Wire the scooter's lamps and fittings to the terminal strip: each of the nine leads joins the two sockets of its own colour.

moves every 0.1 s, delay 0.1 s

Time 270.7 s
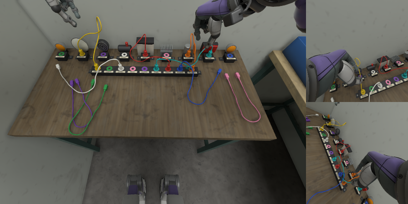C563 R540566338512599510447498585014t515526624i515567625m506543574r490541566e612531275 L439559354531595505507502400014t514473624i515432626m507457574r490460566e385533266 E500562

R517492489490487509500e513495480 L488505508500481499500
R517493488490486509500 L487505507501481499500
R517494488491486508500 L487505506501481498500
R517495488492485507500 L486507506501481498500
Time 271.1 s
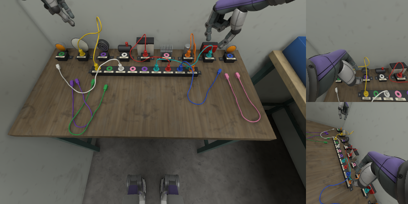C563 R547562332498600497432501573014t515526624i515567625m506543574r490541566e618529266 L433561357531594514535502407014t514473624i515432626m507457574r490460566e385534266 E500562

R517494488492484506500 L487507506501481498500
R517493488492484505500 L487507505501481499500
R516492488493483504500 L486508504501480499500
R513491489495485503500 L486508504501481499500
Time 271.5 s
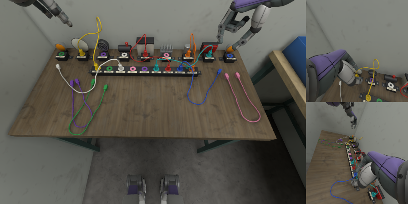C563 R554560326491598484417501556014t515526624i515567625m506543574r490541566e619530263 L427564360529593524560502420014t514473624i515432626m507457574r490460566e386536267 E500562

R509491492497489502500 L486508504502481498500e503502504
R505494495498494501500 L486509503502481498500e503502504
L486510502502481499500e504504505
L486511502501481499500e506505508
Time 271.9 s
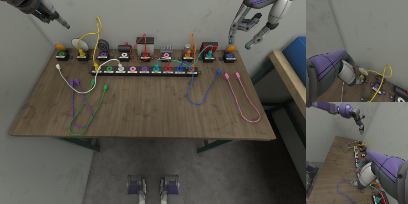C563 R558556323490597478409500541014t515526624i515567625m506543574r490541566e619529263 L421567362523591534580502441014t514473624i515432626m507457574r490460566e388537269 E500562

L485511501502480499500e505506506
L485512500502481499500e505506506
L486513500502481499500e506505507
L485513500502481499500
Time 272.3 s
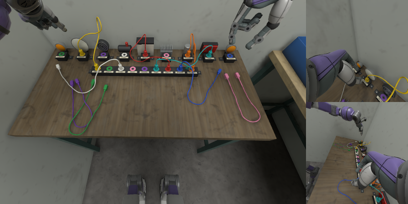C563 R558556323490597477409501541014t515526624i515567625m506543574r490541566e619529264 L414572363514590541594501466014t514473624i515432626m507457574r490460566e390539272 E500562

L485514499503481500500
L484516498503481500500
L484517497503481500500
L484518497503481500500
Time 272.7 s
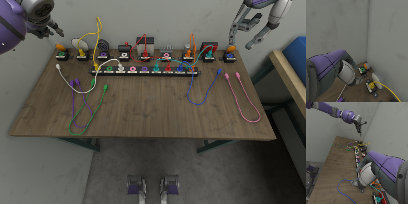C563 R558556323490597477409501541014t515526624i515567625m506543574r490541566e619529264 L407578363502588547600501494014t514473624i515432626m507457574r490460566e392543274 E500562

L484520497503481500500
L484522496503481500500
L484524495503481500500
L484527494503481500500
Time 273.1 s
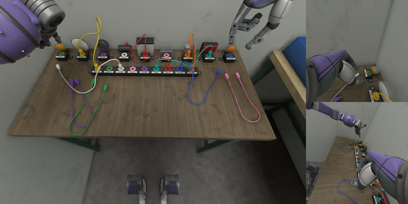C563 R558556323490597477409501541014t515526624i515567625m506543574r490541566e619529264 L400586361488586550598501522014t514473624i515432626m507457574r490460566e395547277 E500562

L483531494503482501500e510511506
L484538494502484501500
L485542495502487501500
L490540497501493501500
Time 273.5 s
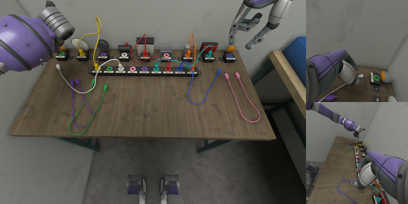C563 R558556323490597477409501541014t515526624i515567625m506543574r490541566e619529264 L392600359475584549589500547014t514473624i515432626m507457574r490460566e400553279 E500562

L494531499
L497519499
hold
hold
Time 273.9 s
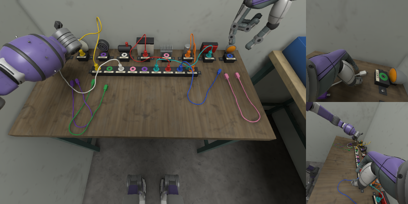C563 R558556323490597477409501541014t515526624i515567625m506543574r490541566e619529263 L389613358471583548585500552014t514473624i515432626m507457574r490460566e403559279 E500562

hold
hold
L495504502
L490508503
L488511503
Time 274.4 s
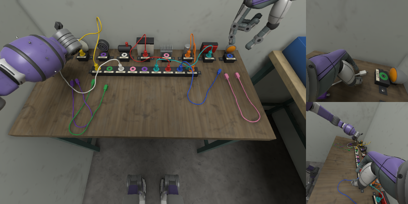C563 R558556323490597477409501541014t515526624i515567625m506543574r490541566e619529264 L388614358471583548586500552014t514473624i515432626m507457574r490460566e403559279 E500562

L489512504t501499500i500502500
L493512503t501494499i500507499
L497510502t501498500i500502500
L499505501
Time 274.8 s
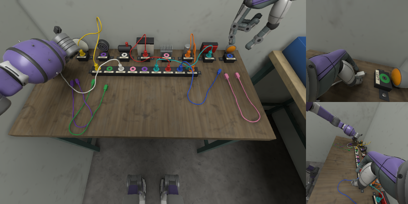C563 R558556323490597477409501541014t515526624i515567625m506543574r490541566e619529264 L384619359471583548586500552011t515472624i515435626m507457574r490460566e405561280 E500562

hold
L500502500t499500500i500503500
Lt499497500i500505500
Li500505500
Lt499496500i500506500
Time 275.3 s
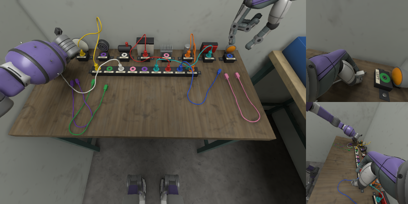C563 R558556323490597477409501541014t515526624i515567625m506543574r490541566e619530264 L383620360471583548585500552007t516470624i516438626m507457574r490460566e406561280 E500562

Lt499496500i500506500
Lt499501500i501507500
Lt500494498i501508497m500500499
Lt501485495i503514493m500500497r500500497
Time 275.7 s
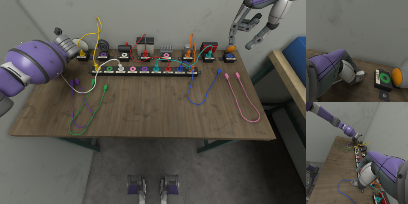C562 R558556323490597477409501541014t515526624i515567625m506543574r490541566e619530264 L383620360471583548585500552004t516468625i516442627m506457574r490460566e406561280 E500562

Lt502478492i504519490
Li503518492m500500497r500500497
Lt501481493m500500497r500500497
Lm500500497
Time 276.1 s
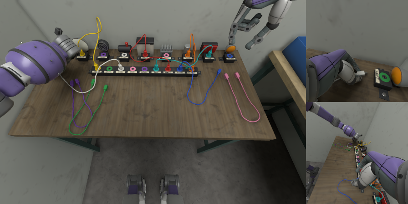C563 R558556323490597477409501541014t515526624i515567625m506543574r490541566e619529264 L383620360471583548586500552002t516467624i519444625m507457571r490460563e406561280 E500562

Lm500500497r500500497
hold
Lm500500497r500499497
L500500499
L502489497499501500500m500500497r500499498e492492497
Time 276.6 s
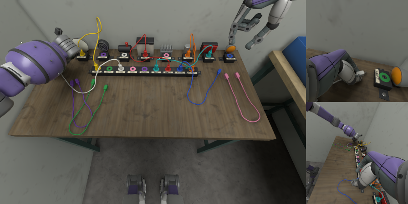C563 R558556323490597477409501541014t515526624i515567625m506543574r490541566e619529264 L383620360471583548586500552002t516467624i516443625m507457567r490459559e406561280 E500562

L504476495498503499500t501484495i503516494r500499498e485487494
L506471494496508499500t502486496i503514495m500499498r500499499e481484491
L508474492492513499500t502484495i503516494r500498499
L508476493490516499500t502486496i502514495m500499499
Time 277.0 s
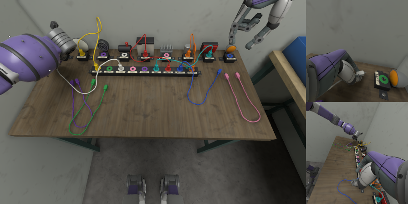C563 R558556323490597477409501541014t515526624i515567625m506543574r490541566e619529264 L385612358475585547588501547002t515466624i516443625m507456564r490458556e400557278 E500562

L508478493489517499500t502488496i501513495
L509480494489517499500t501490497i501511496
L510482494490516500500t501492498i501509497
L510483495490516501500
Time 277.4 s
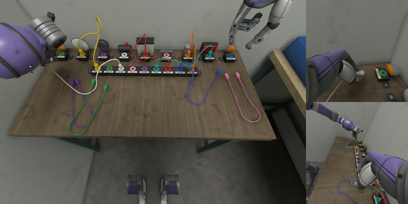C563 R558556323490597477409501541014t515526624i515567625m506543574r490541566e619529264 L389603354486591538597505524003t516467624i516443626m507455563r490456555e394551273 E500562

L510484495490517501500
L511484496490517501500
L511485496490516502500
L512486497490516503500
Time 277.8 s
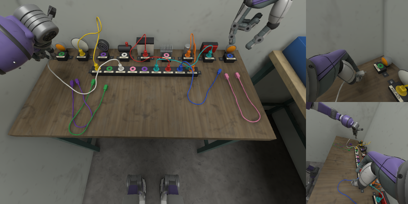C563 R558556323490597477409501541014t515526624i515567625m506543574r490541566e619529264 L394596352493596527600508498003t516467624i516443626m507455563r490456555e391546271 E500562

L512486497490517503500
L513487497491517504500
L513488498491516504500e499490502
L514489498491516505500
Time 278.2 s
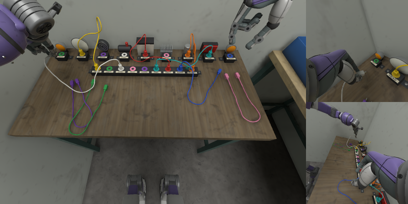C563 R558556323490597477409501541014t515526624i515567625m506543574r490541566e619529264 L399590350493599515595511472003t516467624i516443626m507455563r490456555e389543270 E500562

L514489499491517505500
L515490499492517505500
L515490499493516506500
L516490500493517507500
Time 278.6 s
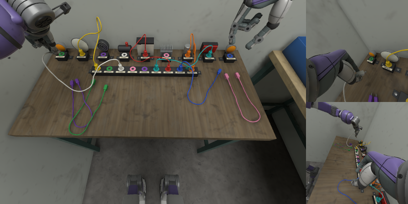C563 R558556323490597477409501541014t515526624i515567625m506543574r490541566e619529264 L405585349488599504585513448003t516467624i516443626m507455563r490456555e390540272 E500562

L516492500492517507500
L516493501493517507500
L517493501494516507500
L518494501494516507500
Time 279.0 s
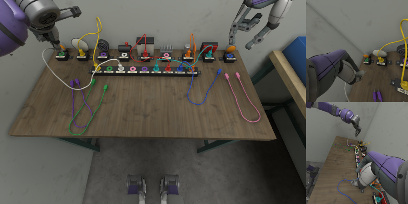C563 R558556323490597477409501541014t515526624i515567625m506543574r490541566e619529264 L412581349477597498567514428003t516467624i516443626m507455563r490456555e391539274 E500562

L518494502494517508500e504492507
L518495503495517508500e504493506
L518496503496517508500
L519498503496517508500
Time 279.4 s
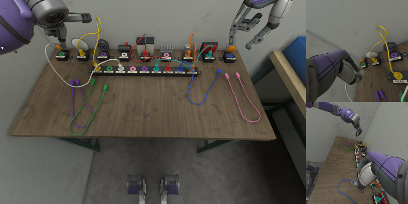C563 R558556323490597477409501541014t515526624i515567625m506543574r490541566e619529264 L419579350465594497546514412003t516467624i516443626m507455563r490456555e393536276 E500562

L519499504496517509500
L520499505497517509500
L520501505497516509500
L520502506498517509500
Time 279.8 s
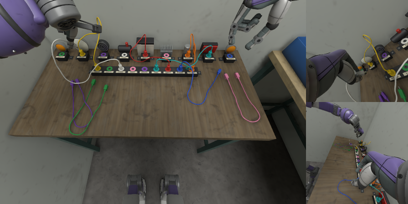C563 R558557323490597477409501541014t515526624i515567625m506543574r490541566e619530264 L427578352453588502520513403003t516467624i516443626m507455563r490456555e395536279 E500562

L521503507498517509500
L521504507499517509500
L521506508499517509500e506498507
L521508509499517509500
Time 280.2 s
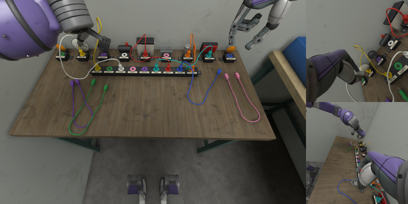C563 R558557323491597477409501541014t515526624i515567625m506543574r490541566e619530264 L435579355443581513494511401003t516467624i516443626m507455563r490456555e398537283 E500562

L522508510500517509500
L522510511501517509500
L523513512501517509500t501490497i501508498
L523515514501517509500
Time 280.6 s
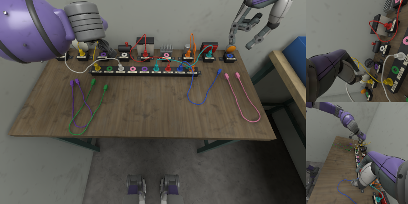C563 R558556323491597477409501541014t515526624i515567625m506543574r490541566e619529264 L444582360438573528468508406003t516467624i516443626m507455563r490456555e402537286 E500562

L524517516501518509500
L525521518502518508500i502510496
L525525519503517508500t501489496i502512495e516508510
L526530522503516508500t502486496i503514495
